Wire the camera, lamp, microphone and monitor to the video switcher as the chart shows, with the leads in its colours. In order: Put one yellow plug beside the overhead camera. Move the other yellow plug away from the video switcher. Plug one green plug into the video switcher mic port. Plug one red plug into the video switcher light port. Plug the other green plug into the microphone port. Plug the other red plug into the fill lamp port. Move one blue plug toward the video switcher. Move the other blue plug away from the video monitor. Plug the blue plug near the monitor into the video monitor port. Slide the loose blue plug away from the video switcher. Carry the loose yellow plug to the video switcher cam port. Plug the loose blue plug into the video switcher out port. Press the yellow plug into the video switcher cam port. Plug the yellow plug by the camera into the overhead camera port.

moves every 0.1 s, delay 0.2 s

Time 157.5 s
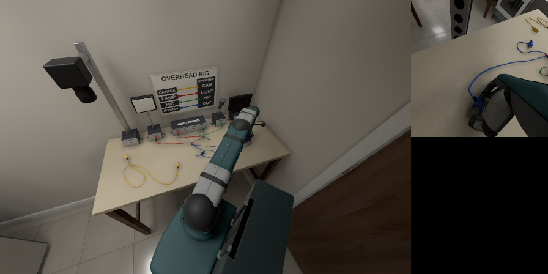C546 R583688425546587516426548453009t517530607i518562608m506545563e540600359 E441547

Rt498489500i497520499m500498507
Rt499493499i498519499m500499507
Ri498515499m500500506
Ri498511500m500501504
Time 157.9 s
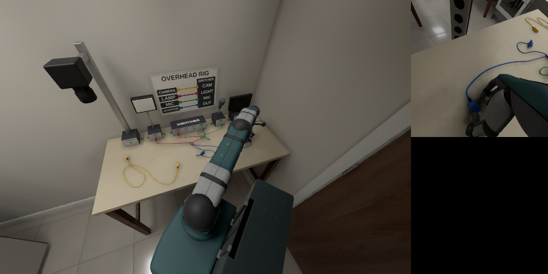C546 R583688426546587516426548453027t515517608i516575606m506543568e540600359 E441547

R499504500i498509501
Ri499506502m500500502
R498503500m500500501
R498502500i499503502
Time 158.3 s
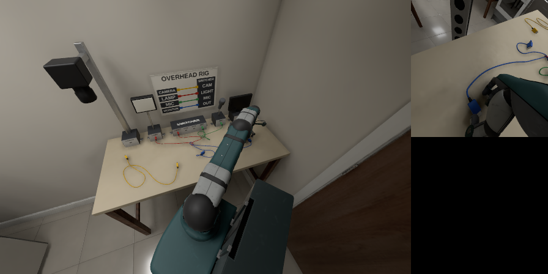C546 R584687426546588516425547453032t516516607i516582606m506544574e540600359 E441547

R498500500i499502502
R498499500i499501502
R499498501i500499502
Ri500498501
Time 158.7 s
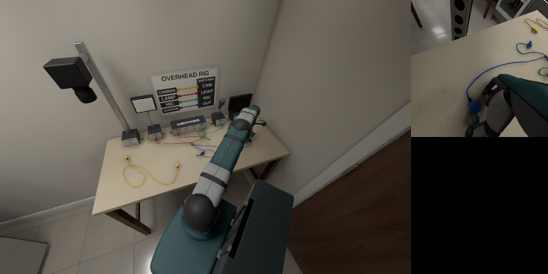C546 R583687425546588516425547453032t516516607i515583608m506543574e540599359 E441547

Ri500496500
Ri501496499
hold
R500495500t501505500i501494499
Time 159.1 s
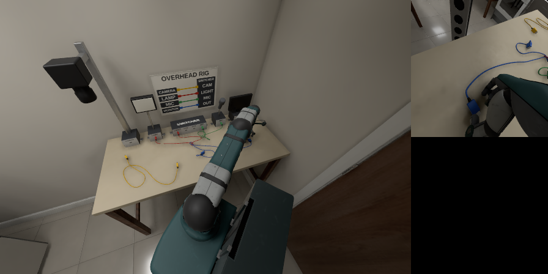C546 R583687425546587516426548453031t516516607i515581609m506543574e540599359 E441547

R500482499
R499471499501504499500
R499470498503513496500t501503500i501495500
R499477498505521494500i500496500
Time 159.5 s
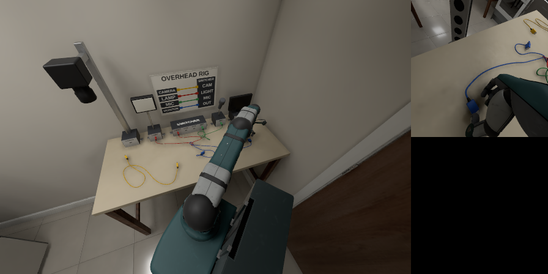C546 R583681425547587516425548454024t516520607i516575608m506543574e539594358 E441547

R500488498506527493500i500497500
R500496498507530494500t500501500
R501499497508531494500t499500499i500497499
R501499497509531495500t500499500i500499500
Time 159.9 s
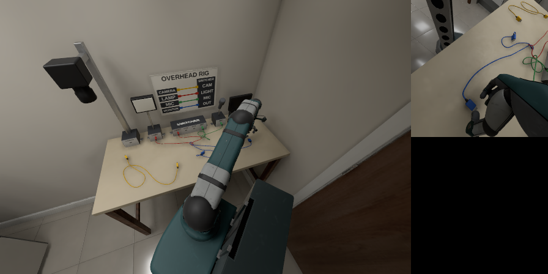C546 R584673424557582505420557485020t517523607i517570608m506544574e538583355 E441547

R501499497510531496500t500501500i500501500
R501499498510530497500i500501500
R501498498510530498500i500501500
R501498497511530499500
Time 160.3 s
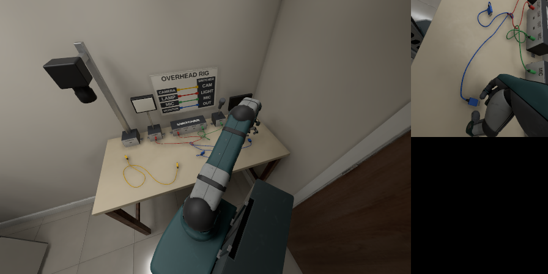C546 R584673422560579486429561535019t517523607i517570607m506544574e537576352 E441547

R502498497512530500500
R502498497512530501500
R502498497512530502500
R502498497513530503500
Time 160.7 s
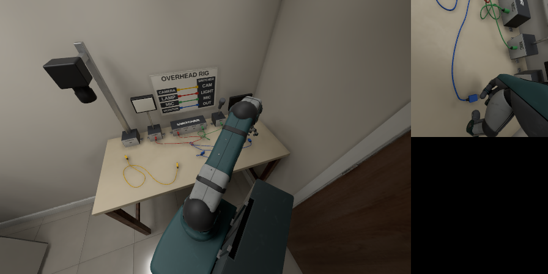C546 R585672421553581475450553568018t517524607i517570607m506544574e537571348 E441547

R502498497513529503500
R502498496514529504500
R502500496515528505500
R503502495515528505500
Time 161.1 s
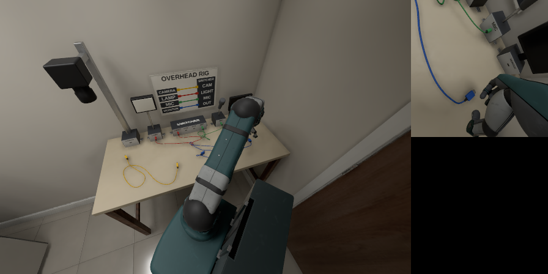C546 R585672419536589472484536592018t517524607i517570607m506544574e537565344 E441547

R503503495515528506500
R503504494516527507500
R503504494517526507500
R503505494517526508500
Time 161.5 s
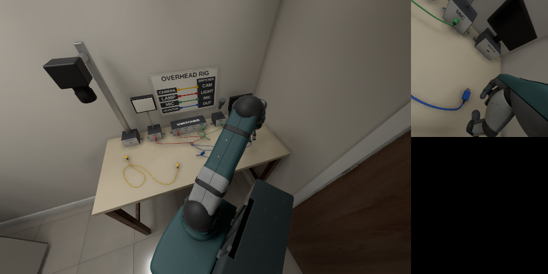C546 R586673418517597481522515596018t517524607i517570607m506544574e537562340 E441547

R502505493518526509500
R502505493519525509500
R502506493519524509500
R503507492519523510500
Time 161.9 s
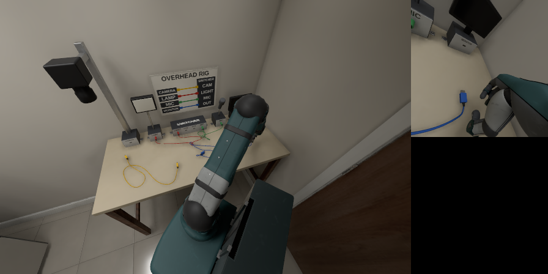C546 R586675416502600504557496582018t517524607i517570607m506544574e538560338 E441547

R503507492520523511500
R502507492521522512500
R501507492522521512500
R501508493522520512500
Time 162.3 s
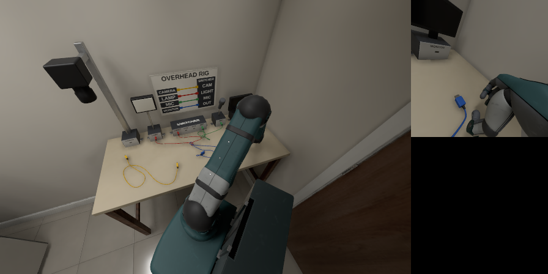C546 R587678414492594534583487554018t517524607i517570607m506544574e540561337 E441547

R502508493523519513500
R502508493522518513500
R501507493520514511500
R500506495515510508500
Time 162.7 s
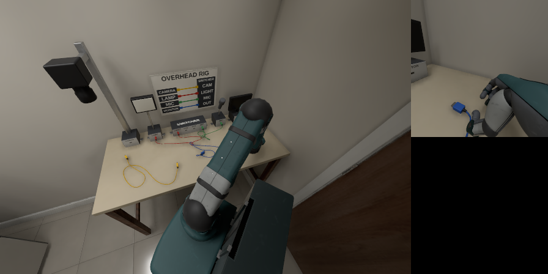C546 R588680412490575565597492523018t517524607i517570607m506544574e543566339 E441547

R500503498508505505500
hold
R500500500501500500500
hold
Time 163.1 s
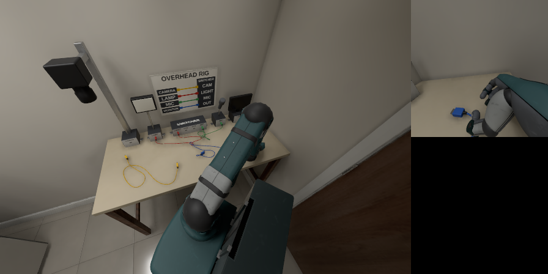C546 R588681411492562578599500510018t517524607i517570607m506544574e545569341 E441547

hold
R499504511499498500500t500499500
R497508523499497500500
R497511528500496500500
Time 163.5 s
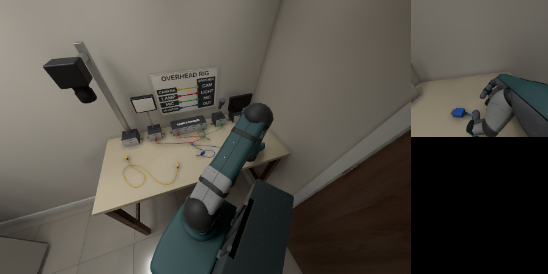C546 R588682411492561579599500510018t517524607i517570607m506544574e545570342 E441547

R497512525500497500500
R497511518500498500500
R498511511500499500500
R499511508500499500500
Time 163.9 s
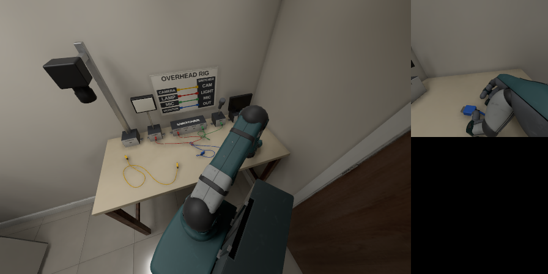C546 R586686422488562578599500516019t517523607i517570607m506544574e544576347 E441547

R499511506
R500506503
R500502501
hold
